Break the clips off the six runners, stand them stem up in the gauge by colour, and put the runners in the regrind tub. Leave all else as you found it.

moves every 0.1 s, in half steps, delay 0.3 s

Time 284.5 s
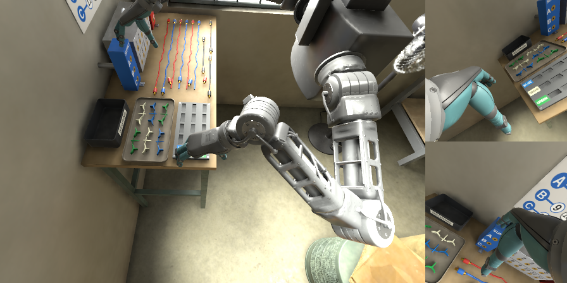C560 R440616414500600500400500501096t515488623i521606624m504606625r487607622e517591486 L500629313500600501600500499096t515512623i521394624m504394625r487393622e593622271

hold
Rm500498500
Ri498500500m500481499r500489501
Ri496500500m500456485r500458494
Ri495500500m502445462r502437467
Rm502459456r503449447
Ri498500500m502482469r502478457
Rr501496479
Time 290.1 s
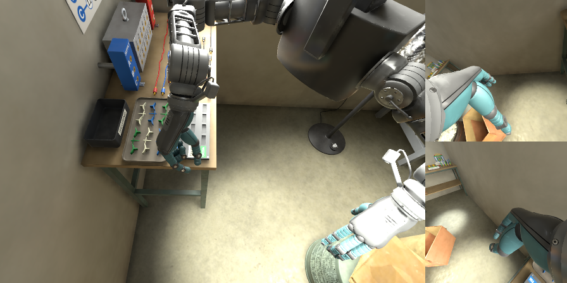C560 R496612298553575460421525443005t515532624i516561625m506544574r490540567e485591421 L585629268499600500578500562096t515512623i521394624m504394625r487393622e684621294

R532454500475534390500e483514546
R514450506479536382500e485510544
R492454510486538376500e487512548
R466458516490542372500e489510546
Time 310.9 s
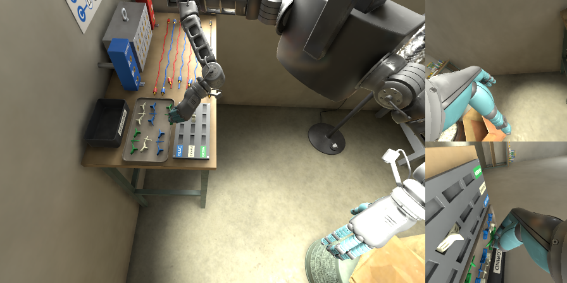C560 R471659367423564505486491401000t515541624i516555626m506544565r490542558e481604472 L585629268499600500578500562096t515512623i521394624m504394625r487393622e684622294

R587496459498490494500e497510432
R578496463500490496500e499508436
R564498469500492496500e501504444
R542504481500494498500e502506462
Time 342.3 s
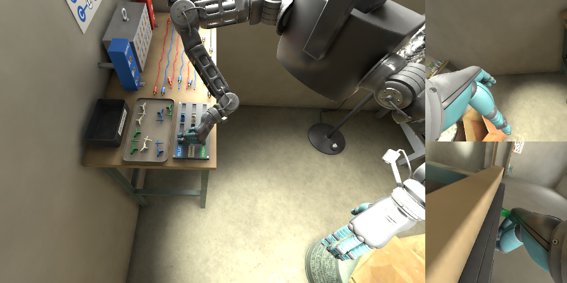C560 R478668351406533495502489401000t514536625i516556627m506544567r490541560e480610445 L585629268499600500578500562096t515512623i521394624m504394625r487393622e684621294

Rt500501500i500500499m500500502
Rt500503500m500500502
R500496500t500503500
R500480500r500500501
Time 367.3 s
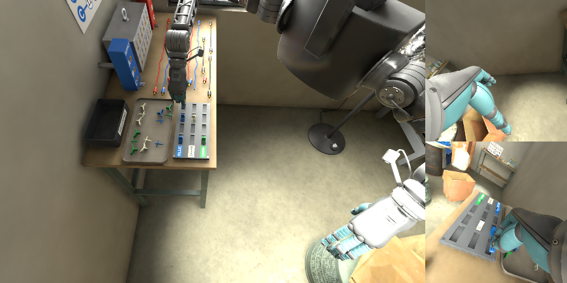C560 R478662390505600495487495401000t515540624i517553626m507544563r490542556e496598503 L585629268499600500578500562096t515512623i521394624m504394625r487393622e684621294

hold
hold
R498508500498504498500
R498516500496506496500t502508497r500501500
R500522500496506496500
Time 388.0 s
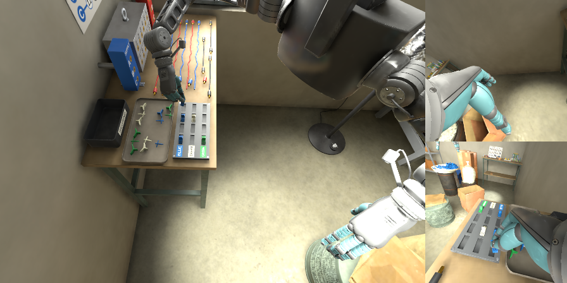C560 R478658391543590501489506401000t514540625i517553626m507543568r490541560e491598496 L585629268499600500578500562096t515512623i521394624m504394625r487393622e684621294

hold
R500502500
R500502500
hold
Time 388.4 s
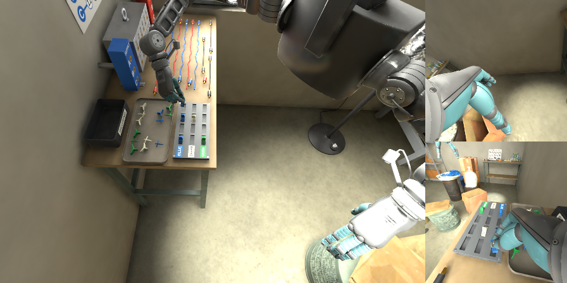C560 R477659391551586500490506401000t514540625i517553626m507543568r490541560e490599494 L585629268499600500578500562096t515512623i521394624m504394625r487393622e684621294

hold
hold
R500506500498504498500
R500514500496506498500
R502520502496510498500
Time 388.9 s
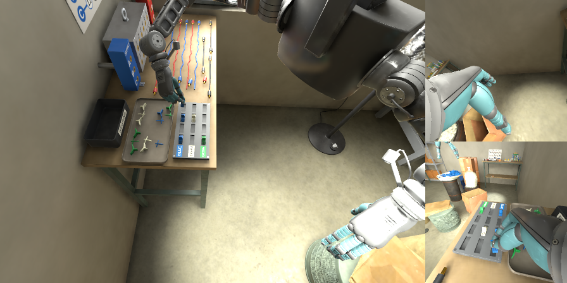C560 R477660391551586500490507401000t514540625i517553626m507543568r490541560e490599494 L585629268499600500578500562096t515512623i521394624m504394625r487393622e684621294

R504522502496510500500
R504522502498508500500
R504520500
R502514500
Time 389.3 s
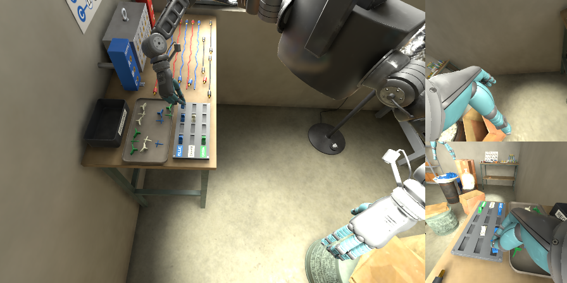C560 R478662390552585496485504401000t514540625i517553626m507543568r490541560e490600495 L585629268499600500578500562096t515512623i521394624m504394625r487393622e684621294

R502510500
R504506500
R504504500500500498500
R498506500500500492500
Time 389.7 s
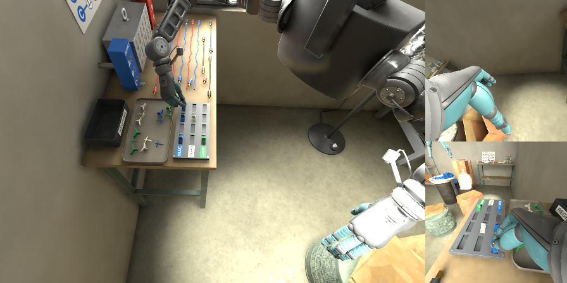C560 R478666391552585494482504402000t514540625i517553626m507543568r490541560e491601496 L585629268499600500578500562096t515512623i521394624m504394625r487393622e684621294

R494508500500500486500
R494506500
R498504500500500496500t501506498
Rt501507498i501493498m500501499
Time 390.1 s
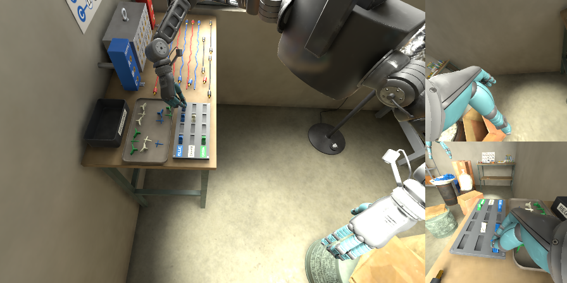C560 R478667391555584494482504402000t515540625i517553626m507543568r490541560e491601496 L585629268499600500578500562096t515512623i521394624m504394625r487393622e684621294

Rt501508497i501492497m500501498r500501499
Rt501506498i501494498
Rt500502499i500498499m500499500r500500499
Rt500499500i500502500m500499502r500499501
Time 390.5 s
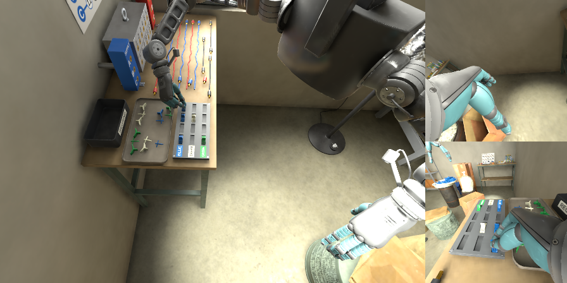C560 R478667390557582494483505402000t515540625i517553626m507544567r490541560e490602494 L585629268499600500578500562096t515512623i521394624m504394625r487393622e684621294

Rt500497500i500504500
Rt500495500i499506500m500500501
Rt500492500i499509500m500500503r500500503
Rt500495500m500500502r500499504
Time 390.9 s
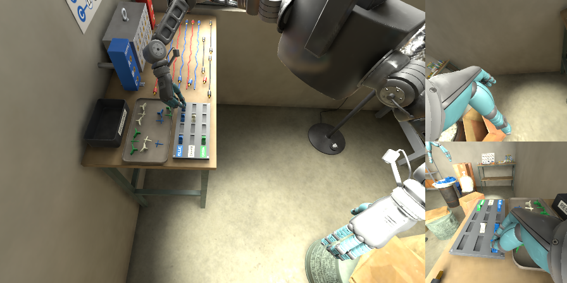C560 R478667390557582494483505402000t515538625i517554626m507543568r490541560e490602494 L585629268499600500578500562096t515512623i521394624m504394625r487393622e684621294

R500500500i499504500m500500502r500499504
R500496500i499500500m500500502r500500503
R500482500r500500502
R496466500i500499500m500500502
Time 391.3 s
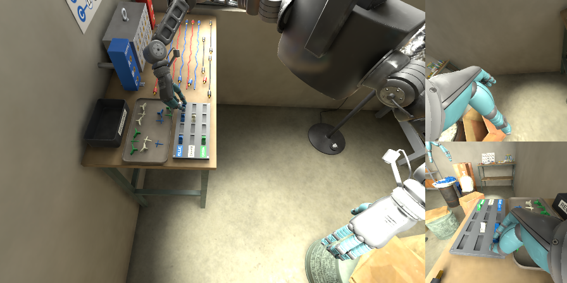C560 R478668391557582494483505402006t515532625i516562625m507543570r490540563e490602494 L585629268499600500578500562096t515512623i521394624m504394625r487393622e684621294

R480458494500498510500m500500502
R462462486502496520500e490480488
R446474479504496528500
R434488475504496534500
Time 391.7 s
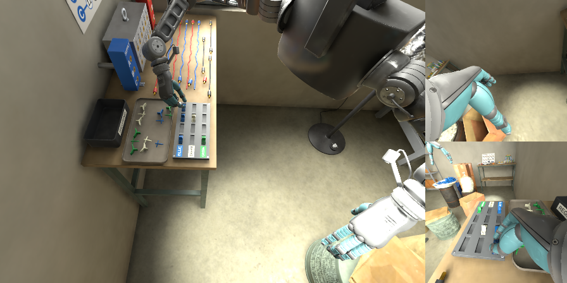C560 R478663390557582494483505402006t515532625i515562626m507543572r490540566e490601495 L585629268499600500578500562096t515512623i521394624m504394625r487393622e684621294

R430496475504494538500
R434500475504494538500
R442508479502496532500
R452518483502496526500
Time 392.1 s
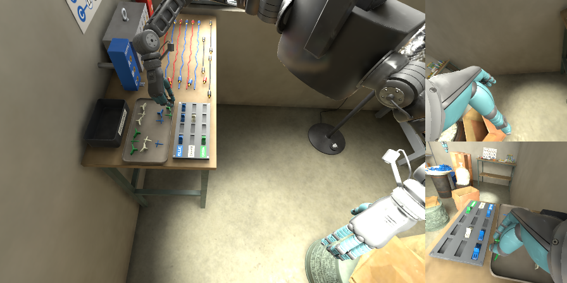C560 R465659386539592498485504401006t515532625i515562625m507543574r490540566e488598491 L585629268499600500578500562096t515512623i521394624m504394625r487393622e684621294

R472526492502498516500
R490528496
R500520500
R502510500
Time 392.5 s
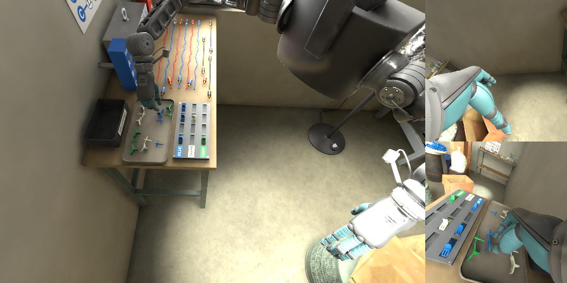C560 R453662383519598500488503401006t515532625i515562625m507543574r490540566e485598485 L585629268499600500578500562096t515512623i521394624m504394625r487393622e684621294

hold
hold
R500500500
hold
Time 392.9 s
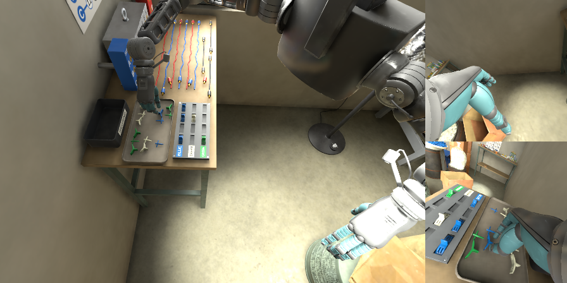C560 R453665382517598501488503401006t515532625i515562625m507543574r490540566e485599484 L585629268499600500578500562096t515512623i521394624m504394625r487393622e684621294

hold
R498512500
R498524500
R500528498
R500522498e496500492
R500514500
hold
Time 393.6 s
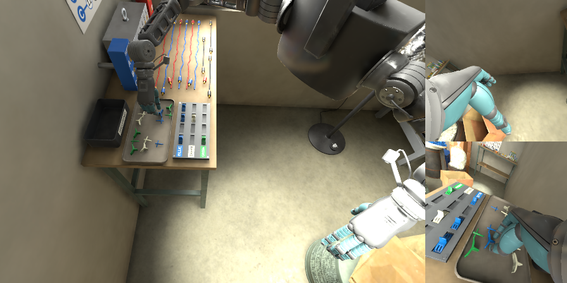C560 R453668382517598500488503401006t515532625i515562625m507543574r490540566e485600484 L585629268499600500578500562096t515512623i521394624m504394625r487393622e684621294

hold
R500502502500498500500
hold
R500502500500500500500
hold
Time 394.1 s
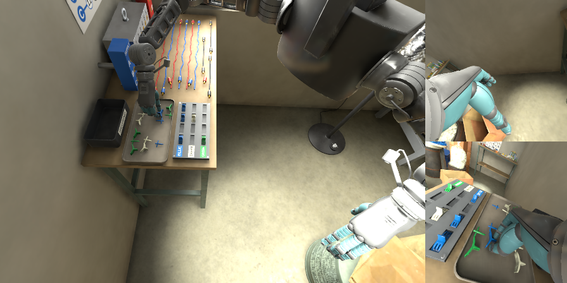C560 R452670382517598500488502401006t515532625i515561625m507543574r490540566e484600483 L585629268499600500578500562096t515512623i521394624m504394625r487393622e684621294

hold
Rt500506500i500495500
hold
Rt500506500i501494500
Rt500506500i501494500
Rt500506500i501495500
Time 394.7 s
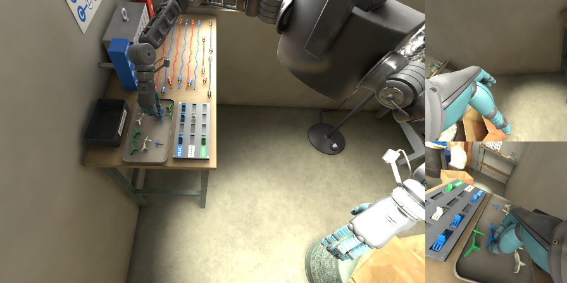C560 R452670382517598500488502401005t515532625i515561626m507543574r490540566e484600483 L585629268499600500578500562096t515512623i521394624m504394625r487393622e684621294

Rt500504499
Rt500507498i501493498r500500499
Rt501511496i502489496m500500497r500500497
Rt501511496
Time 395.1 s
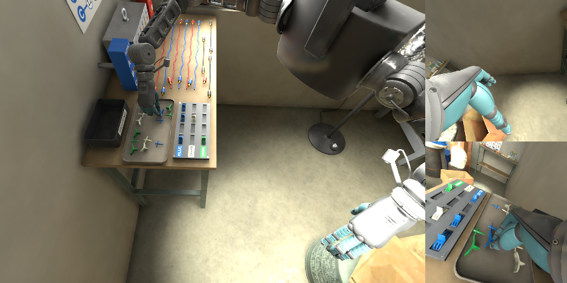C560 R452670382517599500488502401000t515538625i516554626m507543574r490540566e484600483 L585629268499600500578500562096t515512623i521394624m504394625r487393622e684621294

Rt501512496m500500497r500500497
Ri501490496m500500497r500500497
Rm500500497
Rm500500497r500500497
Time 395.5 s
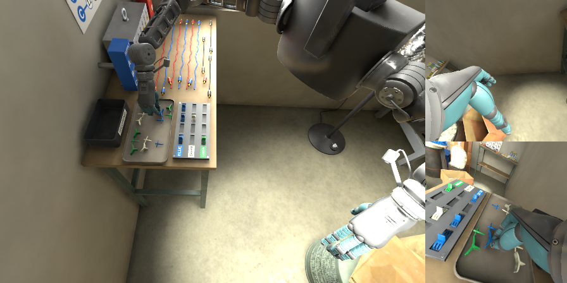C560 R452670382517599500488503401000t515540625i517552626m507543571r490540563e484600483 L585629268499600500578500562096t515512623i521394624m504394625r487393622e684621294

R502496500500500506500
R504490500500500514500m500500497r500501497
R506488500500500520500t501510497i501491497m500500497
R506488500500500526500t501507498i501494498m500501498
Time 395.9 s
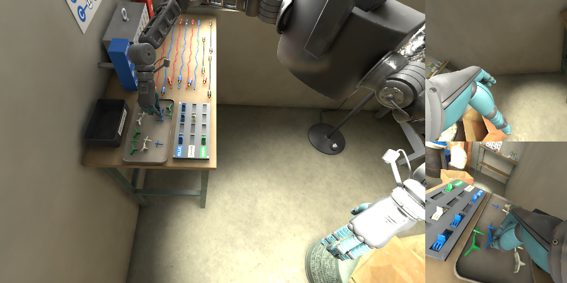C560 R452670382517598500488502401000t515540625i517552626m507543568r490540560e484600483 L585629268499600500578500562096t515512623i521394624m504394625r487393622e684621294

R508490498500500532500t501506498m500501500r500501500
R510494498500500534500m500500502r500501502
R512498498500500536500
R510498498500500538500m500500502r500500502
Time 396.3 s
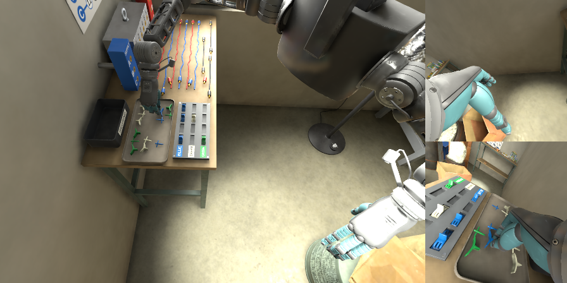C560 R453668382501600500488501401000t515540625i516553626m507544565r490541557e486598487 L585629268499600500578500562096t515512623i521394624m504394625r487393622e684621294

R510498498500500538500
R510498496500500538500
R510500498500500538500
R510500498500500538500
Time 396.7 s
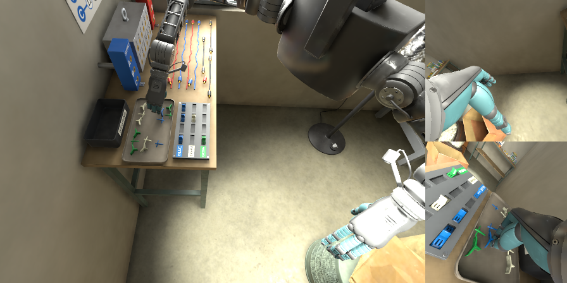C560 R454668382479598500488498401000t515540625i517553626m507544567r490542559e487597490 L585629268499600500578500562096t515512623i521394624m504394625r487393622e684621294

R510500498500500538500
R508500496500500538500
R508500496500498538500
R508500496500498538500e496510490
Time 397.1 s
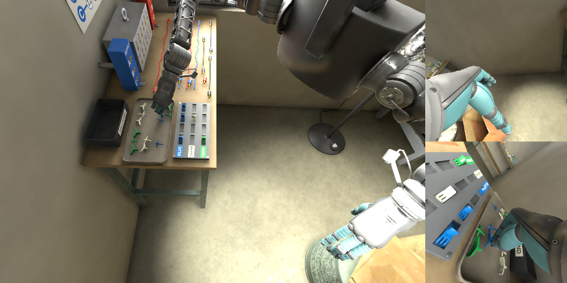C560 R455667382454589500489494401000t515540625i517553626m507544567r490542560e488599492 L585629268499600500578500562096t515512623i521394624m504394625r487393622e684621294

R508502498500500536500
R506502498500500534500
R504506500502500526500
R504508498500500516500
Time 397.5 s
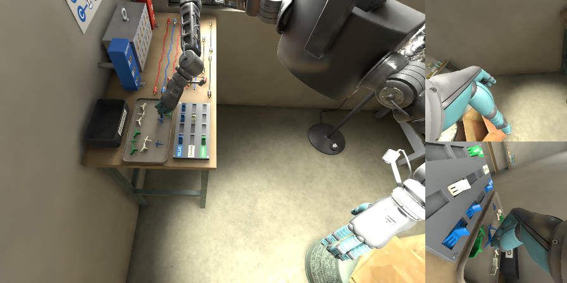C560 R456666381432574499491491401000t515540625i517553626m507544567r490542560e488602491 L585629268499600500578500562096t515512623i521394624m504394625r487393622e684621294

R502512500500500508500
R500512500
R502512502
R506512502
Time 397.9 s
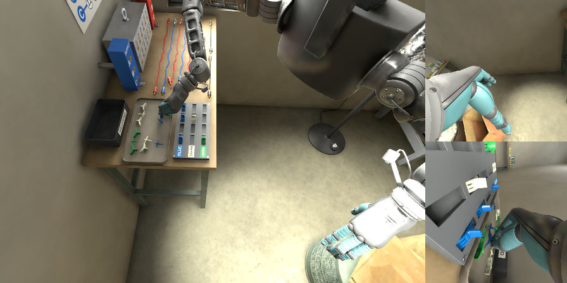C560 R457667380420559499493489401000t515540625i517553626m507544567r490542560e487605488 L585629268499600500578500562096t515512623i521394624m504394625r487393622e684621294

R508510504t503507498i501492498
R508508504t504508498i501491497r500500499
R506506504i501490497m500500499
R504502504t504509497i502489496m500500498r499501498
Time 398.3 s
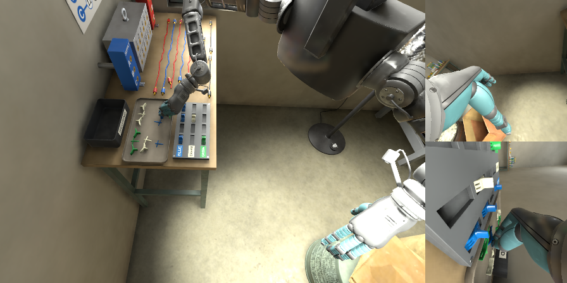C560 R457668380419558499493489401000t514540624i517553626m507544567r490542560e487606488 L585629268499600500578500562096t515512623i521394624m504394625r487393622e684621294

R504488504t504510497i502488496m500500497r499501498
R504470500r500501498
R518452486500500496500t503509497i502491497m500501498
R536450470500498492500t503507498i501494498
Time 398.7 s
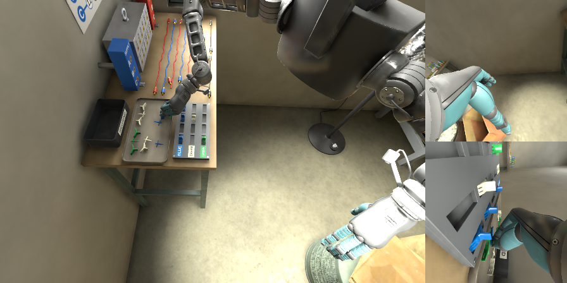C560 R458669381419558499494489401000t514541624i516553626m507544566r490542559e487606488 L585629268499600500578500562096t515512623i521394624m504394625r487393622e684621294

R561464451500494488500t502506498m500500502r500499501
R573480441500492486500m500499503r500499502e475492446
R575488441500492486500m500499503r500499503
R563492451500494488500
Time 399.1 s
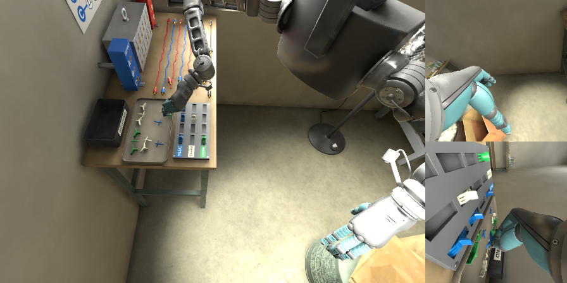C560 R462661378421561499494490401000t515540625i517553626m507545564r490543557e487604488 L585629268499600500578500562096t515512623i521394624m504394625r487393622e684621294

R542502469500496492500
R522512484500498496500
R508512494
R502508498500500498500
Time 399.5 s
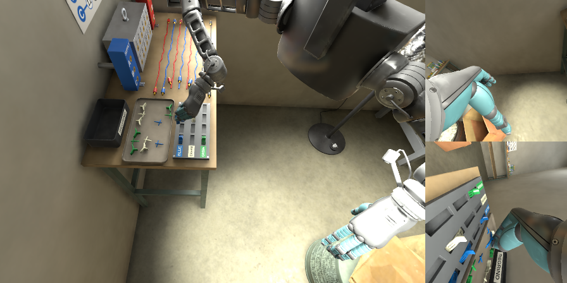C560 R476658367427568495498490401000t515540625i516553626m507544567r490542560e482603476 L585629268499600500578500562096t515512623i521394624m504394625r487393622e684621294

hold
R500500500
hold
hold
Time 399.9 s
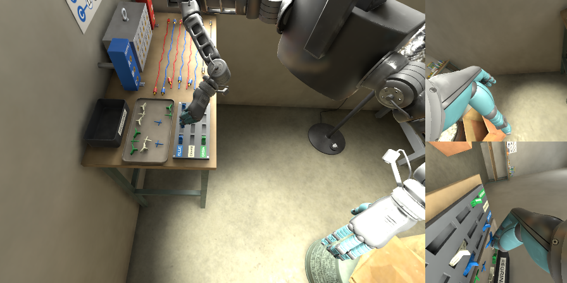C560 R479660365428569494498490400000t515540625i516553626m507544567r490542560e481605473 L585629268499600500578500562096t515512623i521394624m504394625r487393622e684621294

R500504500500498506500
R500508500500496512500
R502510500500496518500
R504510500498496520500
R504512498498496520500
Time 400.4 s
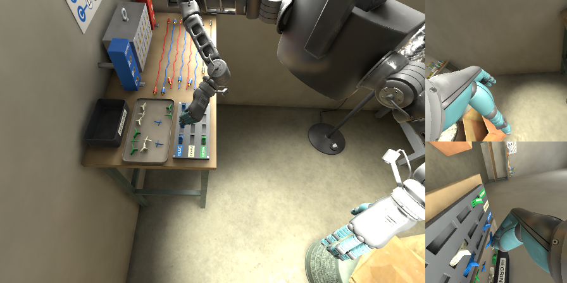C560 R479660365427568494499490400000t515540625i516553626m507544567r490542560e481605473 L585629268499600500578500562096t515512623i521394624m504394625r487393622e684621294

R502512500500494522500
R500512500500494522500
R500512500500496520500e498506490
R498516500500498514500
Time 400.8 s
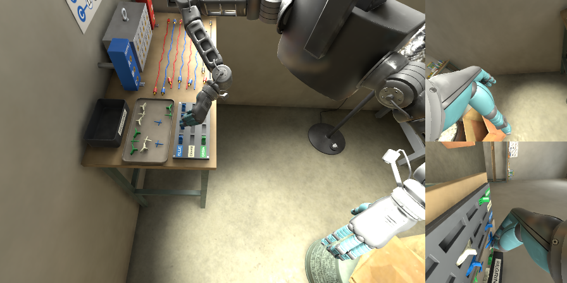C560 R479662364419557491504490401000t515540625i516553626m507544567r490542560e481608472 L585629268499600500578500562096t515512623i521394624m504394625r487393622e684621294

R496518500500498508500
R496518502
R496512500
R494506500
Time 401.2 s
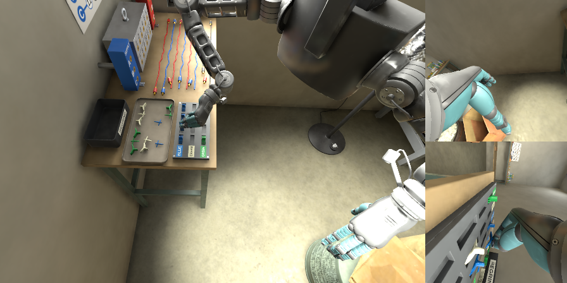C560 R479665364412546488508490401000t515540625i516553626m507544567r490542560e481610470 L585629268499600500578500562096t515512623i521394624m504394625r487393622e684621294

R494504498500500502500
R498506500500500510500
R504510500500500518500
R504510500500500514500
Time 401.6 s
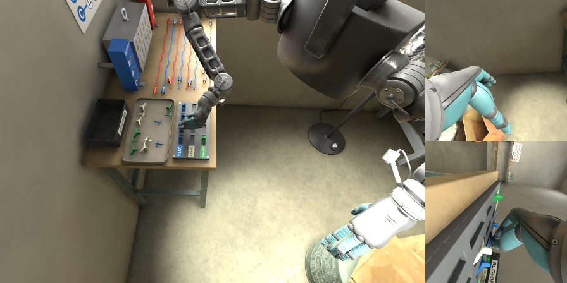C560 R478667364412546488508490401000t515540625i516553626m507544567r490542560e482611470 L585629268499600500578500562096t515512623i521394624m504394625r487393622e684621294

R502504500
R498500502500500502500
Rt502507498i501492497m500500501
Rt502506499i501493498
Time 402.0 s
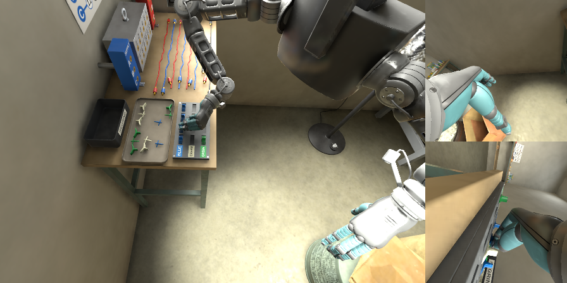C560 R478668364408538488509491401000t515540625i516553626m507544567r490542560e482614468 L585629268499600500578500562096t515512623i521394624m504394625r487393622e684621294

hold
hold
Rt501503499i501497499
Rt500500499i500501500
